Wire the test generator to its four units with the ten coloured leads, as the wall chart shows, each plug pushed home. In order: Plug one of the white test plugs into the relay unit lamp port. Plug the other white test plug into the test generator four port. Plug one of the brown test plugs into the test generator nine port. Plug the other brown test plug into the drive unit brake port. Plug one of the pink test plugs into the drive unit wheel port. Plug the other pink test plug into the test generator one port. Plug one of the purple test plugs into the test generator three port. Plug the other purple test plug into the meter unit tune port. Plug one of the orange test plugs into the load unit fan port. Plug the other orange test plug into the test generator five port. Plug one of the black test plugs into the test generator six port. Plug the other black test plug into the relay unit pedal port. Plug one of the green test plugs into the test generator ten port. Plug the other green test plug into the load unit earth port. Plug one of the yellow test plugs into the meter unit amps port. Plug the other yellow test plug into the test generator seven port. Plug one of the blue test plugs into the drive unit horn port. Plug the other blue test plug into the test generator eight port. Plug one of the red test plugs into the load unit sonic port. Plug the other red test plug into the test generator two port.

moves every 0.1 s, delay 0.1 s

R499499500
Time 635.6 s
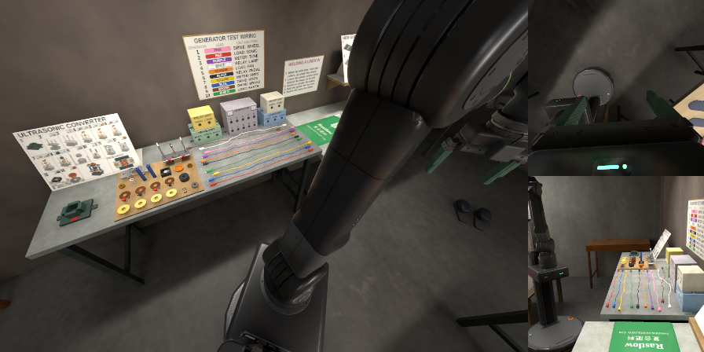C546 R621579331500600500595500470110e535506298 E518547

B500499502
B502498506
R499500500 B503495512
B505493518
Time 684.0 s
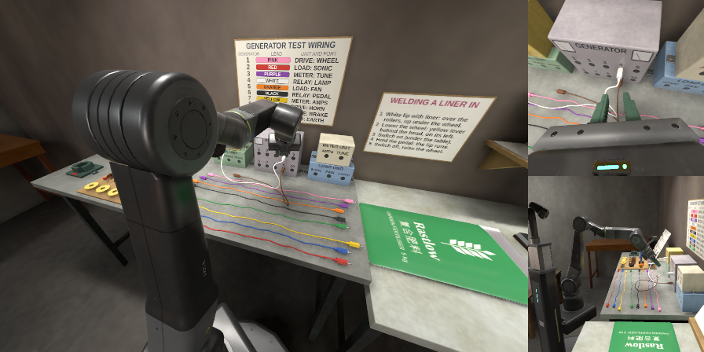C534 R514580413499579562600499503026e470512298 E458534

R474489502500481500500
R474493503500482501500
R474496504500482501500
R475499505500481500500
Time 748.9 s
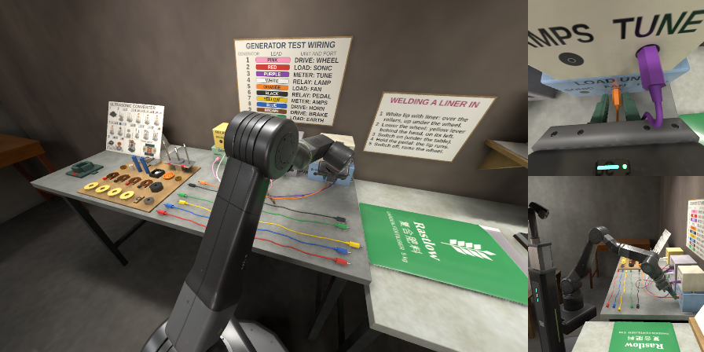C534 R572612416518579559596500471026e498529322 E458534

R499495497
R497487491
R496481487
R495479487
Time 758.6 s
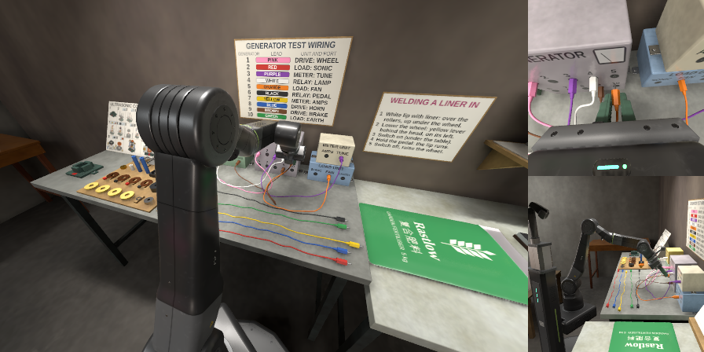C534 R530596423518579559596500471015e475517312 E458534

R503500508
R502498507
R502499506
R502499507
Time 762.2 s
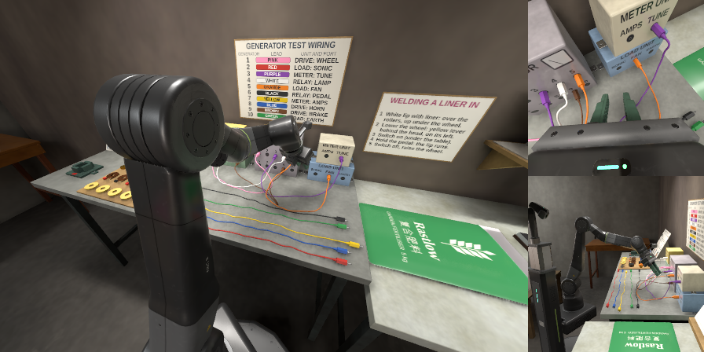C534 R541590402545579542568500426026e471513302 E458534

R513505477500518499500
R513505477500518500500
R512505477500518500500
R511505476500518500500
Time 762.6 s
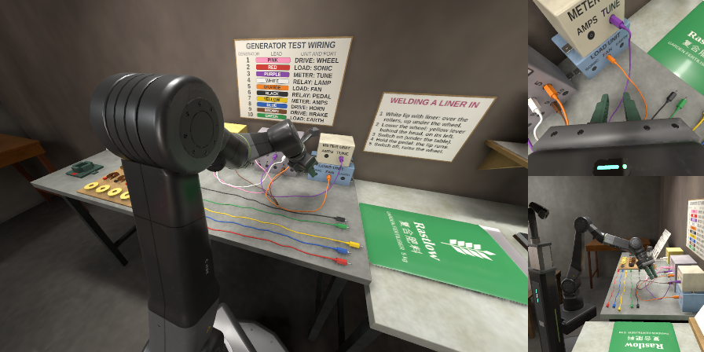C534 R546593392555579528545500411026e472513301 E458534

R512505477500518500500
R512505477499518500500
R512505477499518500500
R512505477500518499500
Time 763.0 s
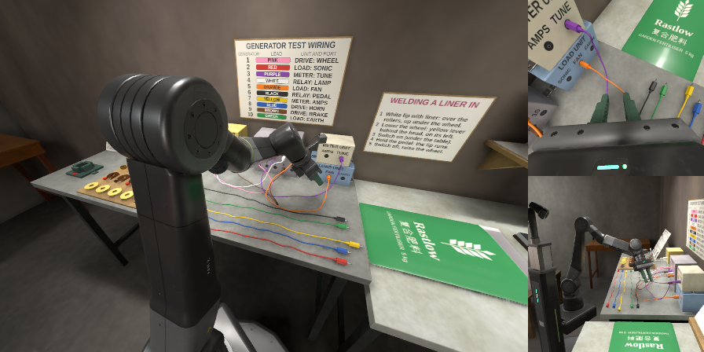C534 R551595383560579514523500403026e473514302 E458534

R511505476500518499500
R511505476500518500500
R511505477500518500500
R511505478500517500500
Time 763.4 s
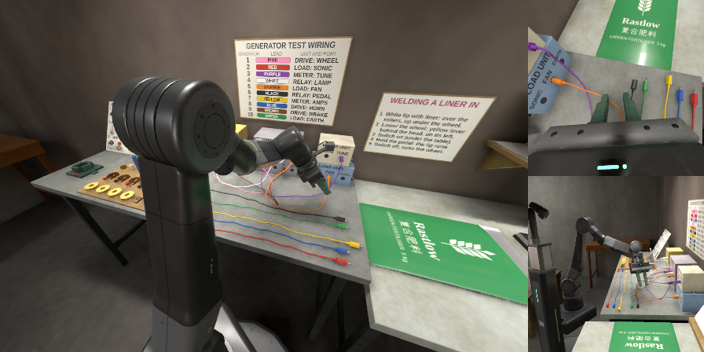C534 R557597373561579497495500400026e476515304 E458534

R511508479500515500500
R512514482499513500500
R511517487499509500500
R509518492500504500500
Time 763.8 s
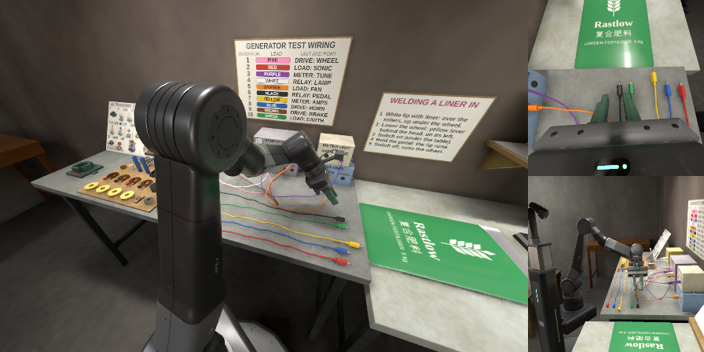C534 R563603364559579483473500404026e480517308 E458534

R505513496
hold
hold
hold
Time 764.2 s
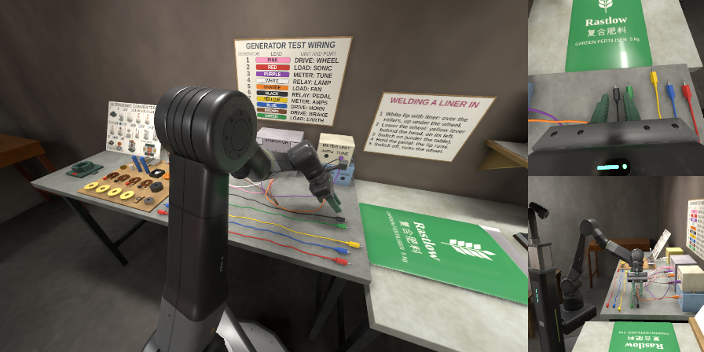C534 R564607363559579483472500404026e481517309 E458534

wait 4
R499500500
hold
R499500500
hold
hold
R504507498500501500500
R509515497
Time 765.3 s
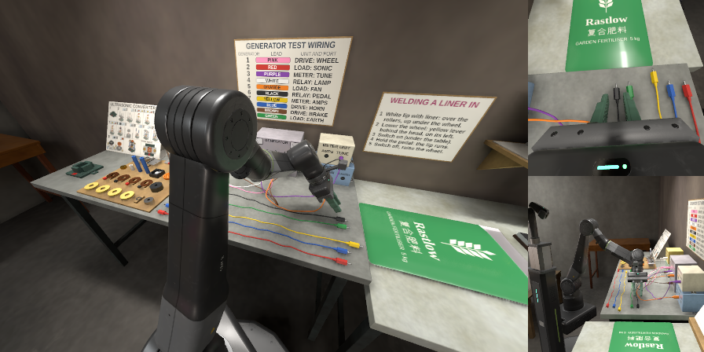C534 R566609363559579482471500404026e482518310 E458534

R510521497
R508523498
R504520498
R501515499
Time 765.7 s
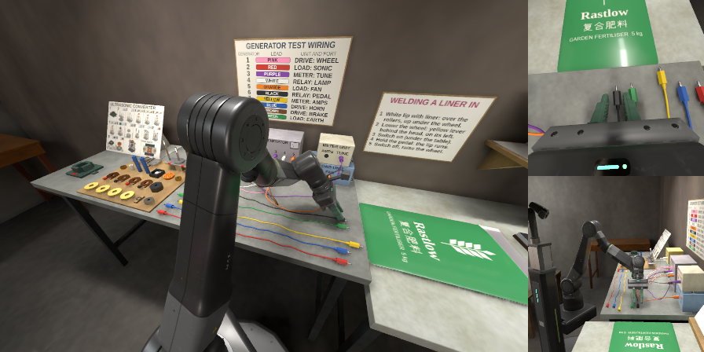C534 R568618362559579482471500404026e486520314 E458534

R499508499
hold
hold
hold
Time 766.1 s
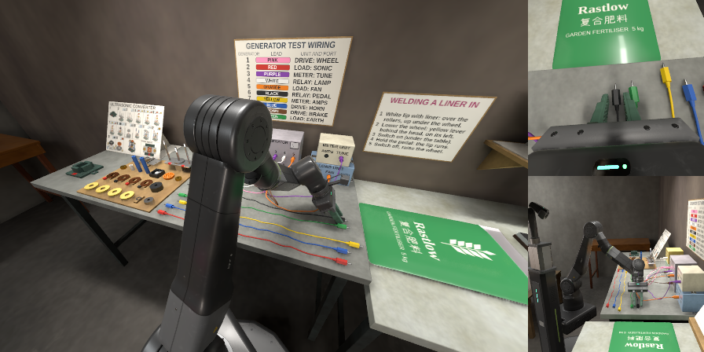C534 R568620362559579482471500404026e486521315 E458534

R499499500500500500474
hold
hold
hold
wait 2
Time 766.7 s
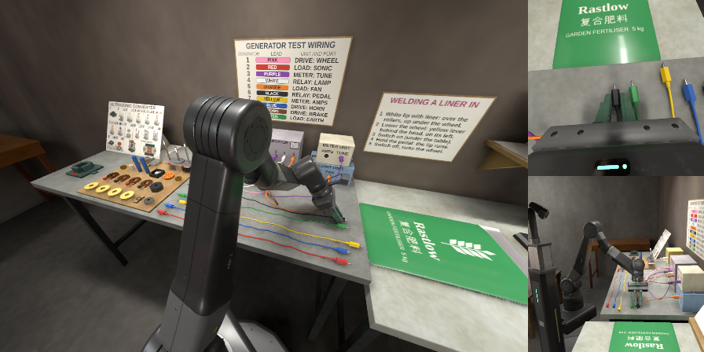C534 R568620362559579482471500404015e486521315 E458534

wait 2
R500489499500499500500
R500477498500498500500
R501464494500494500500
R501455492500489499500
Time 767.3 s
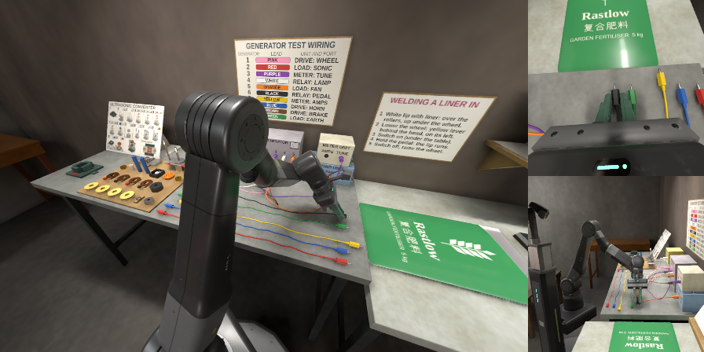C534 R569611361559579485476500403015e484518310 E458534

R497449491500486499500
R491449491500484500500
R484454493500483500500
R478460496500483500500
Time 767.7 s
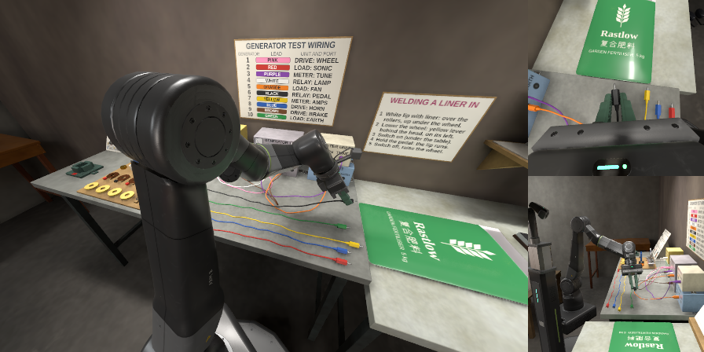C534 R565590358562579500500500400015e474511293 E458534

R472468499500482500500
R466475500500482500500
R461481502500482500500
R457486505500481500500
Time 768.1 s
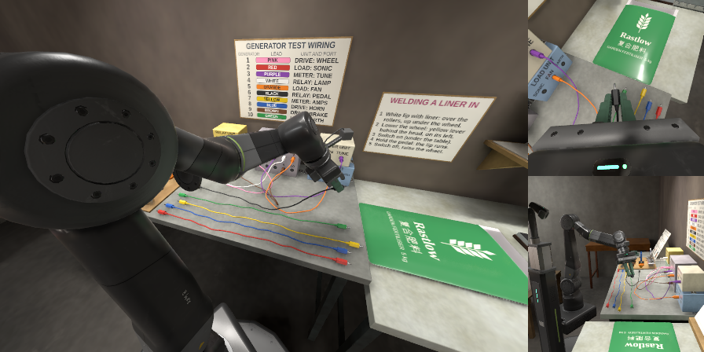C534 R549577358559578519530500405015e464509277 E458534

R454491508500482501500
R452494511500482501500
R450497517500482501500
R450500523500482500500
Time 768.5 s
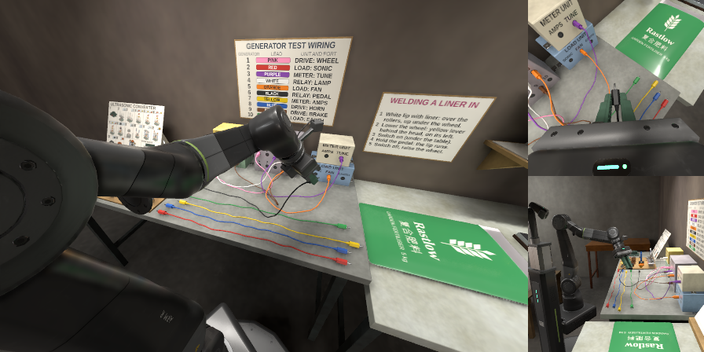C534 R531575363553579532552500415015e459509265 E458534

R453503530500483500500
R457505535500484501500
R461507539500487501500
R465509542500489501500
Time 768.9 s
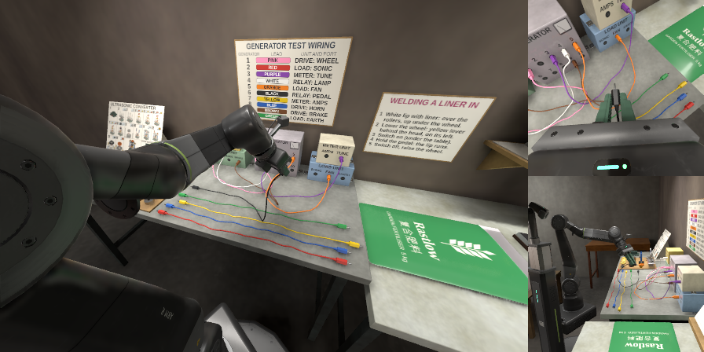C534 R512577377544579543570499429015e460509267 E458534

R468511545500490501500
R471512547500491500500
R473513548501491500500
R474512548501492500500
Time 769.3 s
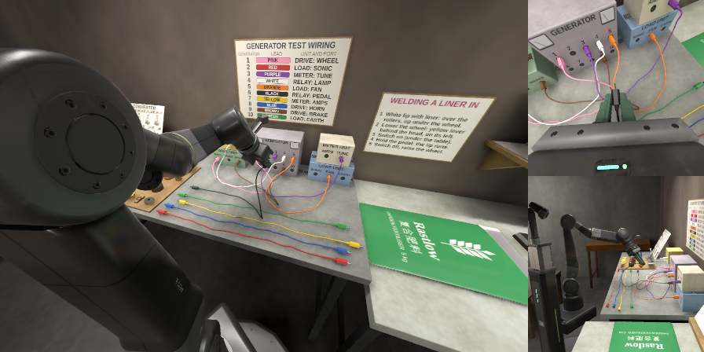C534 R499582397537579549580499440015e461509282 E458534

R474512547500492500500
R473513547500492501500
R474514545501491501500
R477516543501491500500
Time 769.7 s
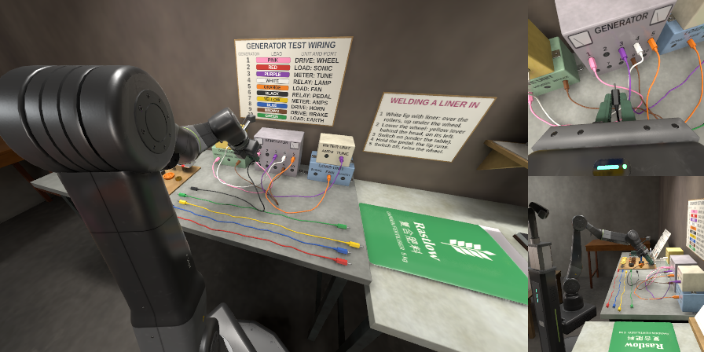C534 R487588417531579553587500450015e459512300 E458534

R482522539501490500500
R488529533500489500500
R496533524500490500500
R503533516501491500500
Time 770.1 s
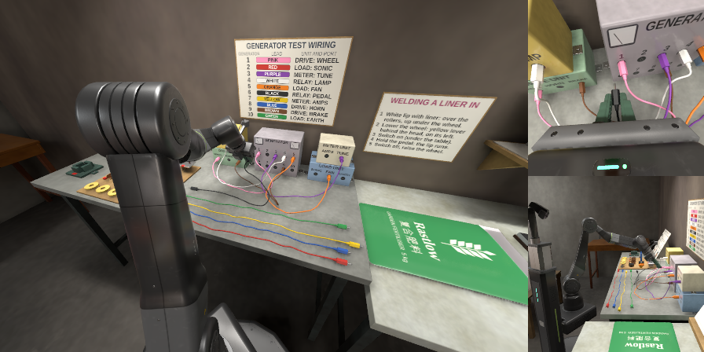C534 R482602433522579557594499466015e458517314 E458534

R510529507501493501500
R515522501500496501500
R516515499
R513510498
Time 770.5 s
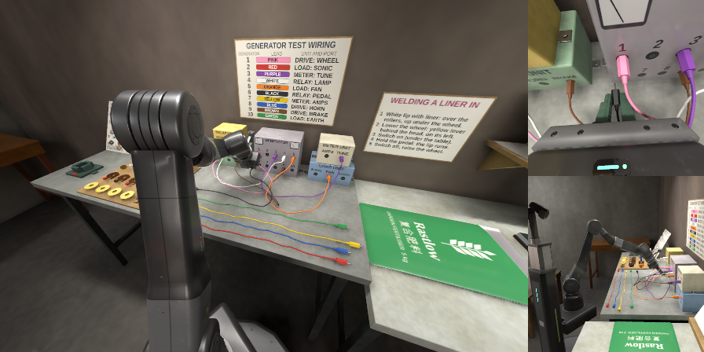C534 R488611434518579559596500471015e461520320 E458534

R508506498
hold
hold
hold
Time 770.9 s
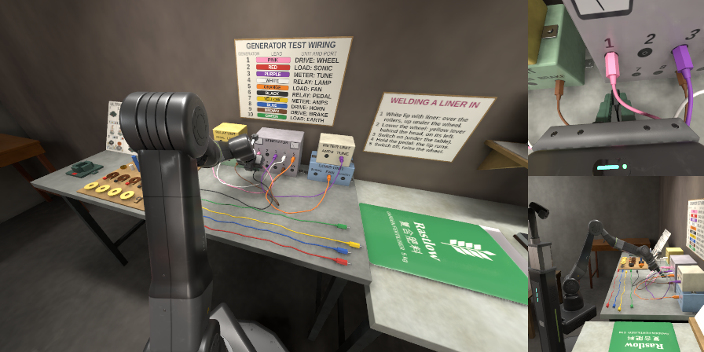C534 R489612434518579558596500470015e462520321 E458534

hold
hold
hold
R500498498
hold
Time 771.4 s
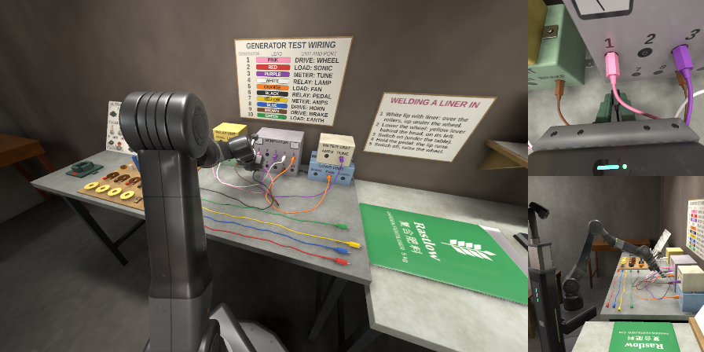C534 R489612434518579558596500470015e462520321 E458534

hold
hold
R502500503
R503500507
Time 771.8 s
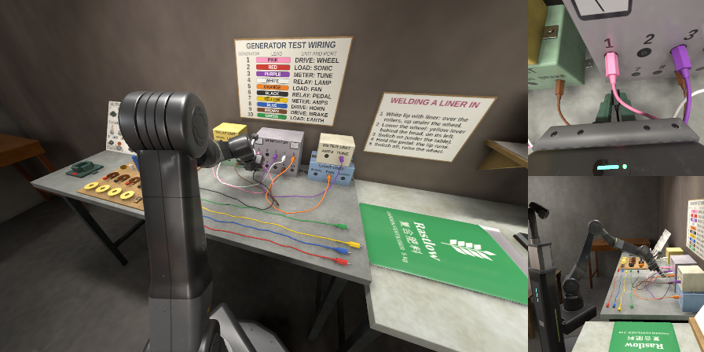C534 R490612435518579558596500470015e462521322 E458534

R503499508
R503498506
R503499506
R502499508
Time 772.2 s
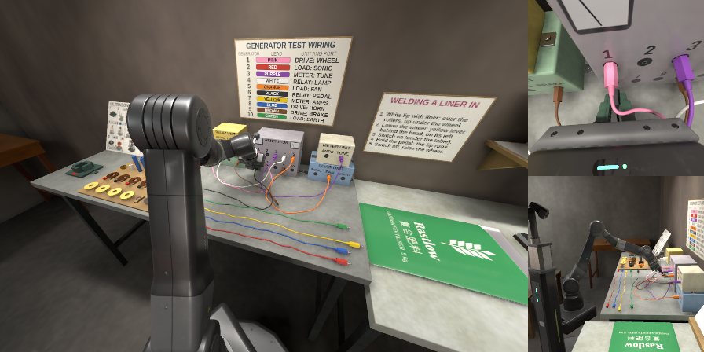C534 R491612438518579558596500471015e462522324 E458534

R503499509
R503499509501500499500
R503499509
R503499510
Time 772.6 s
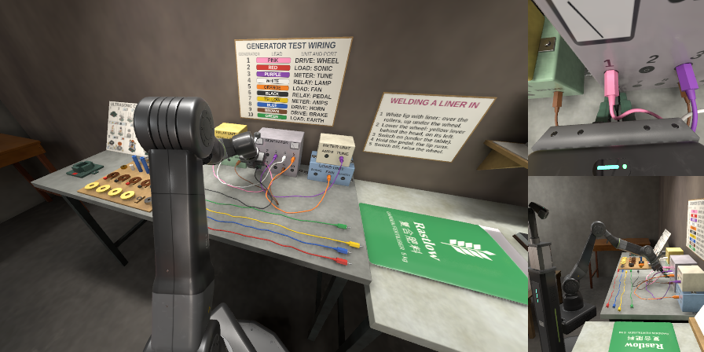C534 R491612440518579558596500471015e463523327 E458534

R503499509
R502499505
R501499502
R500499498
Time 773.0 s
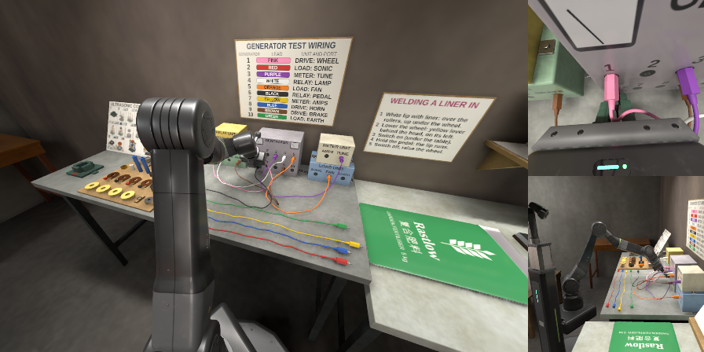C534 R492612441518579558596500471015e463523327 E458534

hold
R500499498
hold
hold
R500498498500500500511
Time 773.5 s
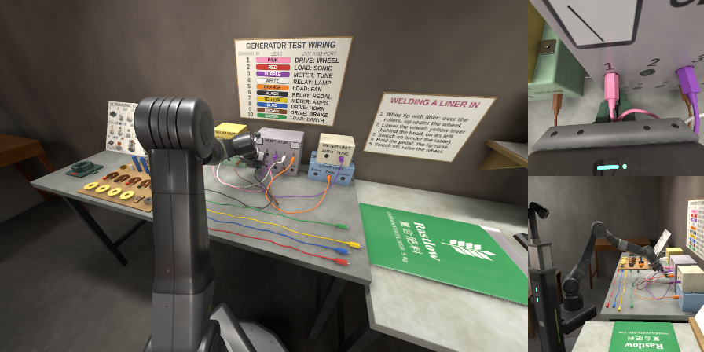C534 R491612440518579559596500471015e463523326 E458534

hold
hold
hold
R498496496
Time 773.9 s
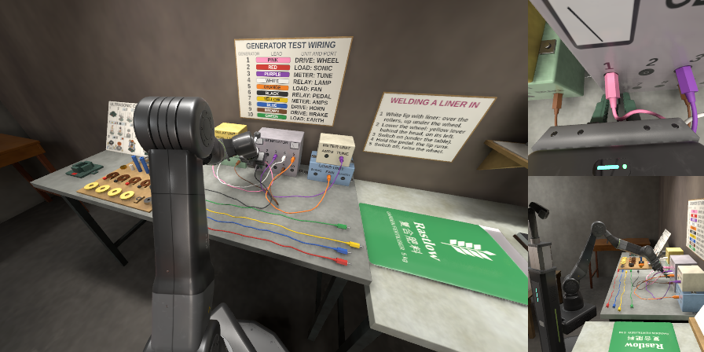C534 R491612440518579559596500471026e463523326 E458534

R496488491
R490481487
R480477486
R476473484
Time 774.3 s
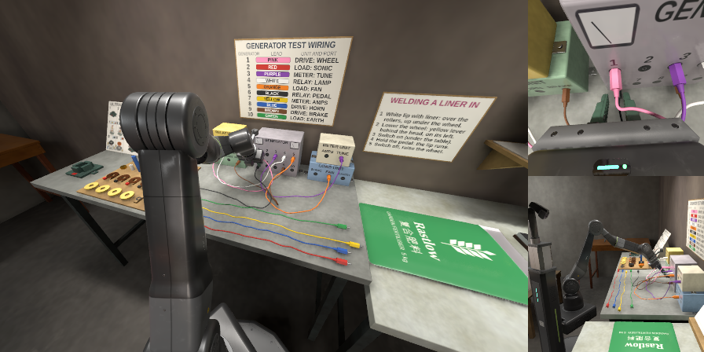C534 R487605436518579559596500471026e461519319 E458534

R479466482
R484465481499498500500
R487472484499494500500
R486480488500490500500
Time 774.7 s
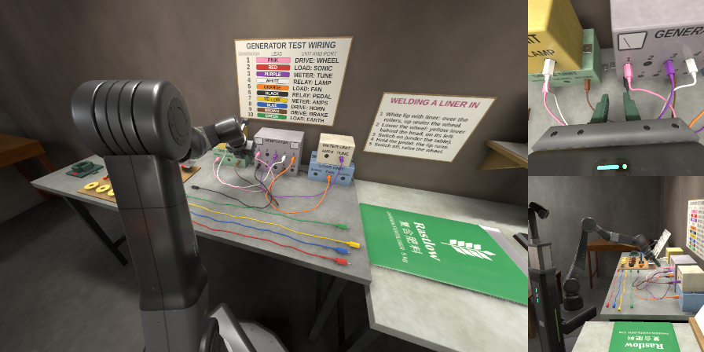C534 R479591428516579559597500475026e459515307 E458534

R483487490500486500500
R481491490500483500500
R480493491500482500500
R479493490500482500500
